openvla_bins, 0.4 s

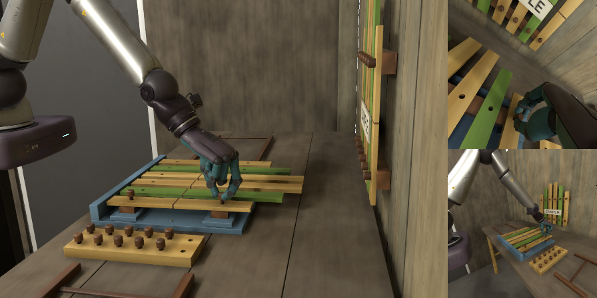R -6 85 824, 5 97 25, 92 6 -40, 8, tips 15 36 124, 23 58 125, 6 59 125, -10 42 56, -22 42 51. Base. Camera 362, -5 -96 -26

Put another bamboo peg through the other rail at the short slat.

128 129 128 128 128 128 0 128 123 130 128 130 129 128 130 129 128 128 128 128 128 128 128 128 128
